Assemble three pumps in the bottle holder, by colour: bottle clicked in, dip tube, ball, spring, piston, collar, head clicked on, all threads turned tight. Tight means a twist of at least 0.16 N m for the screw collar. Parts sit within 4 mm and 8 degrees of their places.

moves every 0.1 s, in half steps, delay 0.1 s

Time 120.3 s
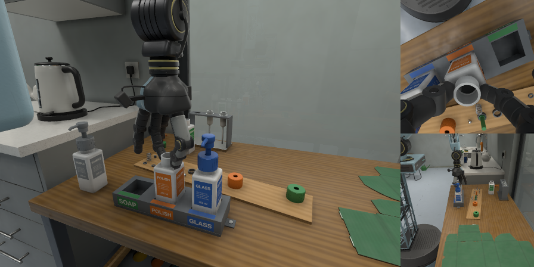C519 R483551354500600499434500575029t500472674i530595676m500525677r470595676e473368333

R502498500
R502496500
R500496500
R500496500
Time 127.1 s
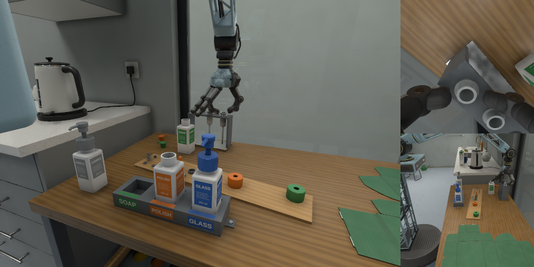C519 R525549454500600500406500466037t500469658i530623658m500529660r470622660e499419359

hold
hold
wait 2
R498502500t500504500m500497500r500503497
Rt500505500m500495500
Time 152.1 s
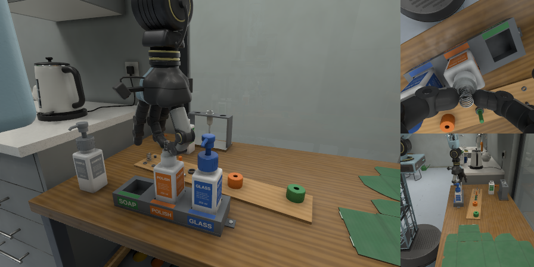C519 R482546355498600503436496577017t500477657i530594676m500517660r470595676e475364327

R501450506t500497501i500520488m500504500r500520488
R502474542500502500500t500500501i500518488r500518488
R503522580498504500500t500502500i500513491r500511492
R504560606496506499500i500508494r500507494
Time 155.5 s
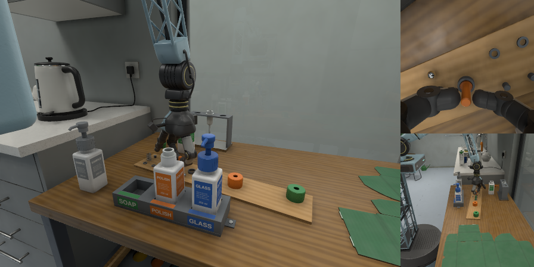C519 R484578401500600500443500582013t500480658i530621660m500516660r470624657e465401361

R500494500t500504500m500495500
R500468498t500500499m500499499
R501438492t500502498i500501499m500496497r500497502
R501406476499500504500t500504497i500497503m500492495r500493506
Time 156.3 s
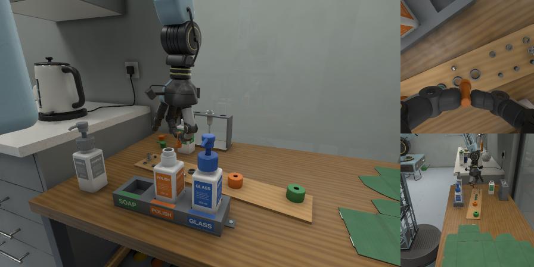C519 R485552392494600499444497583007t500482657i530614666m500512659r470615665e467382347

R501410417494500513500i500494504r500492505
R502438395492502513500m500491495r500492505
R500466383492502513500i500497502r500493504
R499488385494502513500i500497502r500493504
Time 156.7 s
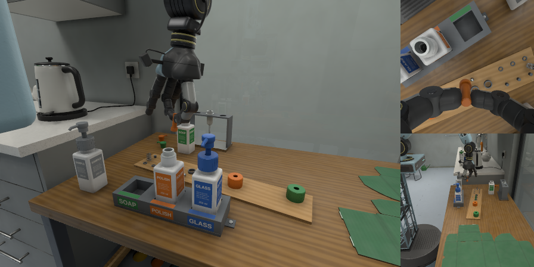C519 R484535374485599495444496583007t500482657i530607671m500512660r470606671e471365330

R500500399495500511500
R501516431495500507500i500499500r500495502
R499528466497500505500
R498524488i500499500r500497501
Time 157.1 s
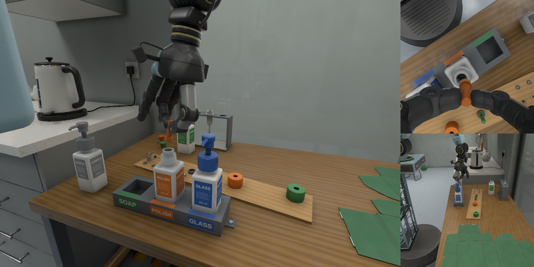C519 R484536356479598493445495583007t500482657i530604672m500512660r470598675e478361322

R501510496i500496502r500497501
Ri500495503
hold
hold
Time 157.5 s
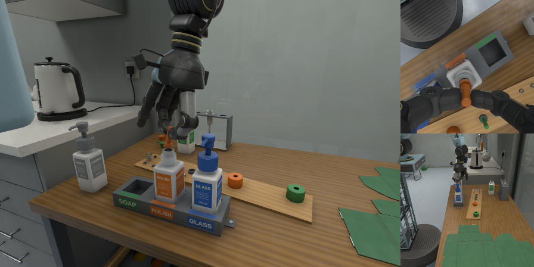C519 R484538355478597492445494583007t500482657i530600674m500512660r470595676e481363323

hold
hold
hold
R498502498498500500500e489502508
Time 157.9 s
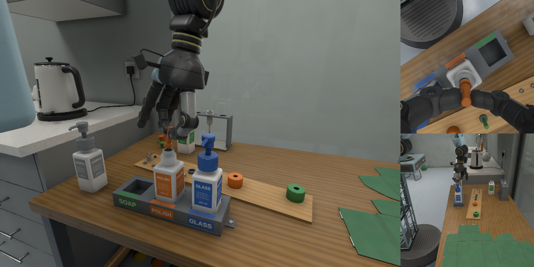C519 R484538355478597492445495583007t500482657i530599675m500512660r470595676e481363323

R497504496496500501500
R498504500
R502504502
R504504501502500498500
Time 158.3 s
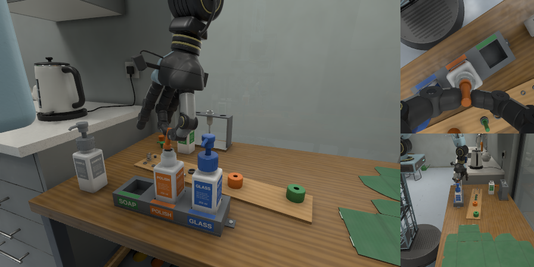C519 R483539355478597490445496583007t500482657i530599675m500512660r470595676e479364325

R502506502503500495500
R498506500509500489500
R495504497512500482500
R491504493513500478500
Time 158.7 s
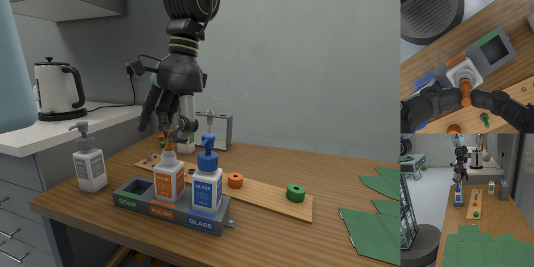C519 R484540355483598494445495583007t500482657i530599675m500512660r470595676e478363325

R491504495513500480500
R494504497510500485500
R498502498507500491500
hold
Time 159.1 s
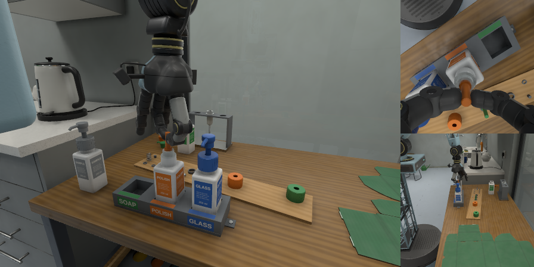C519 R483541355496600502444496583007t500482657i530599675m500512660r470595676e472361324

R498500500
hold
hold
hold
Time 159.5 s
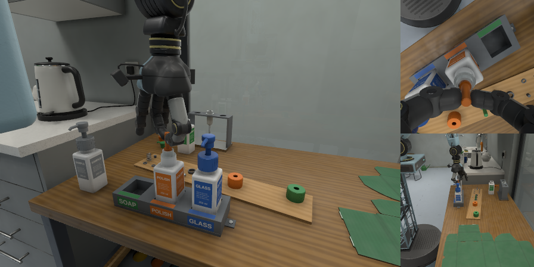C519 R482541355497600503444495583007t500482657i530599675m500512660r470595676e471361324

hold
hold
R500496500
R502490500
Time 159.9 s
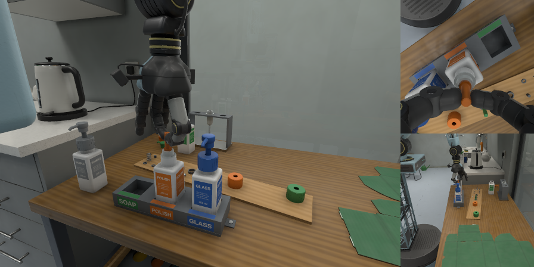C519 R482541355496600503444496583007t500482657i530599675m500512660r470595676e471360324

R504484499493500509500
R506484501488500518500
R508488503490500514500
hold
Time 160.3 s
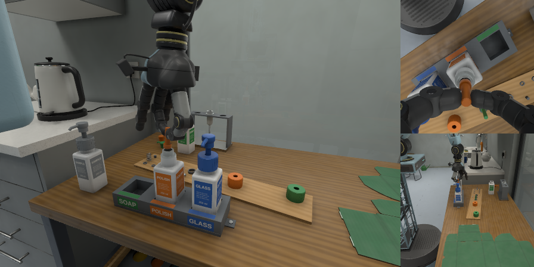C519 R483538355489599498445496583007t500482657i530599675m500512660r470595676e473360322

hold
hold
hold
hold
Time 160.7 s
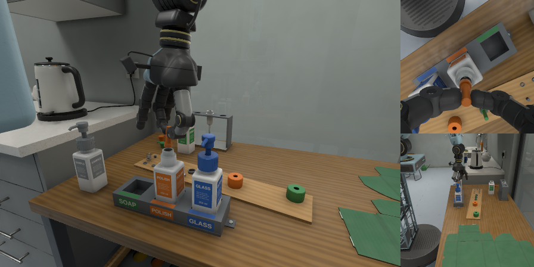C519 R483538355489599497444496583007t500482657i530599675m500512660r470595676e473360322

hold
hold
hold
R500502500493500511500
R500506502487500520500
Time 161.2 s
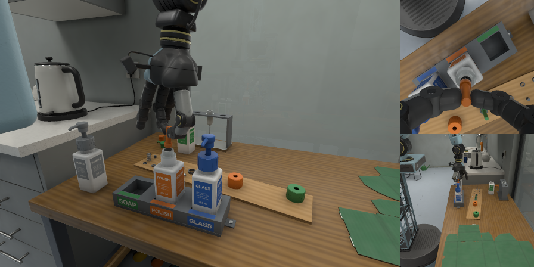C519 R483538355489599497444496583007t500482657i530599675m500512660r470595676e473360322

R505508503490500517500
R505508505
R502504502500500500500
R502504502501500496500
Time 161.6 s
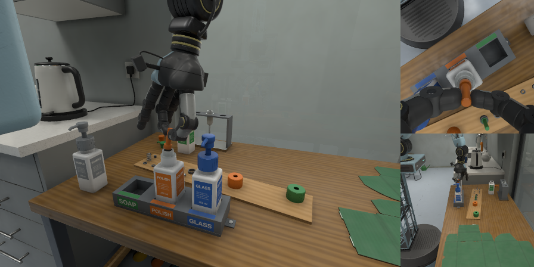C519 R483539355479597491445496583007t500482657i530599675m500512660r470595676e480363325

R500506498507500489500
R495506495514500482500
R491504493515500478500
R491504495513500480500
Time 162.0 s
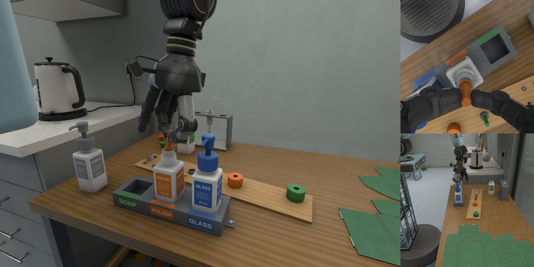C519 R483541355486599496444496583007t500482657i530599675m500512660r470595676e477362324

R494504499510500485500
R498502498507500491500
R500500498503500495500
hold
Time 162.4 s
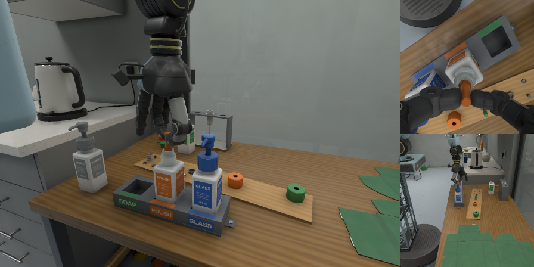C519 R483541355497600503444496583007t500482657i530599675m500512660r470595676e472361324

hold
R500502502
R500506500
R500510500
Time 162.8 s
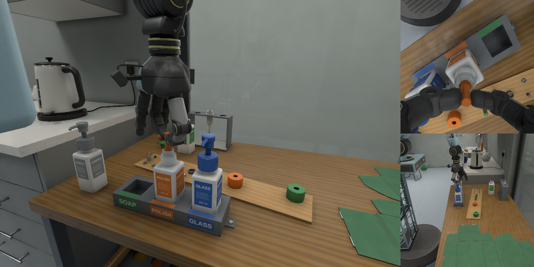C519 R483541355497600504444496583007t500482657i530599675m500512660r470595676e471361324

R500508500
R500504500
hold
hold
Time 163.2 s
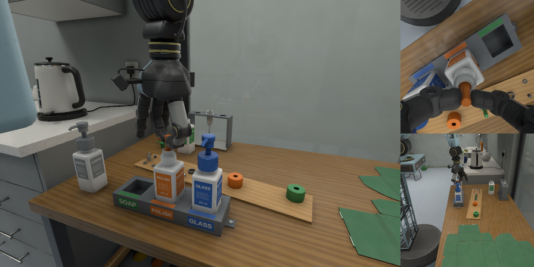C519 R483543355497600504444496583007t500482657i530599675m500512660r470595676e472362325

hold
R500502500t500502499m500495497
Rt500501500m500499500
Rt500499500m500501500
hold
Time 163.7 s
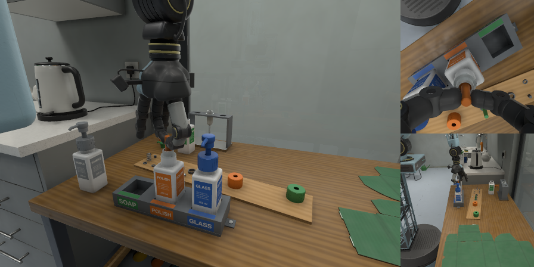C519 R482543355497600504444496583008t500482658i530599675m500513660r470595676e472362325

Rt500499499m500500499
Rt500498499m500501499
Rt500494500i500502499m500505500r500502499
R500494500t500491501i500513492m500510500r500514492
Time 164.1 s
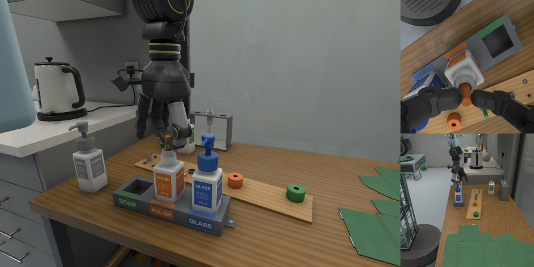C519 R482543355497600504444496583012t500480657i530599675m500515660r470595676e472362325

R500468500t500495500i500519488m500507500r500520489
R500438500t500499500i500518488m500504500r500518489
R500426498i500511491r500513491
R500438498i500507494r500511492
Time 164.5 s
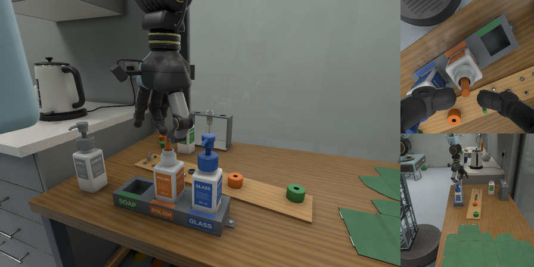C519 R482537355497600504444495583025t500474657i530617664m500522660r470613666e469357320

R500464502
R500488502i500503497r500505496
Ri500505496
hold
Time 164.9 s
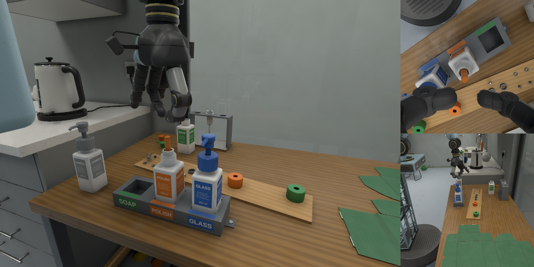C519 R482528355497600504444495583024t500475657i530620661m500523660r470624658e464352313

hold
Ri500504496
Rt500500501m500500501
Rt500492509i500503497m500508508
Rt500474519i500504496m500528518
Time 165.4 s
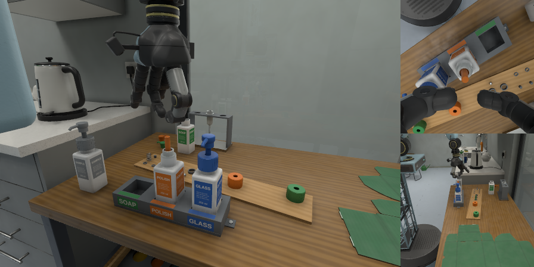C519 R482529355497600504444496583024t500475657i530622660m500523660r470625657e464352313

Rt500449519m500545518
Rt500447511i500503497m500551510
Rt500461502m500537501
Rt500476496m500523497
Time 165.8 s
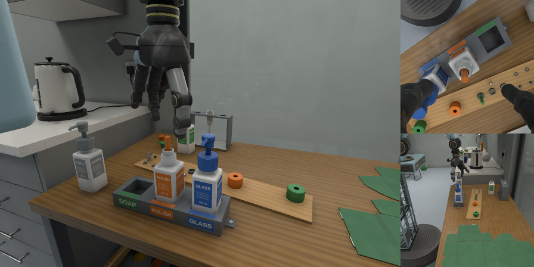C519 R482529355497600504444496583113t500432680i530621660m500568681r470625657e464352313

Ri500503497
hold
R504498501t500499499i500504496m500499500
R522488511500496500500t500503500m500494500e496498499
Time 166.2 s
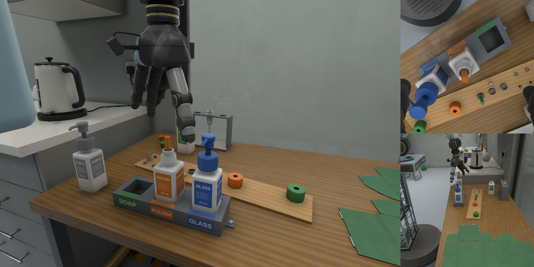C519 R482529355497600504444496583152t500409676i530620661m500590678r470625657e464352313

R545478522500492498500t500507500m500491500e502498498
R565474534500488498500t500509499m500490499e514500498
R576476538498486498500t500510499m500491499
R582482541498484498500t500509499m500490499
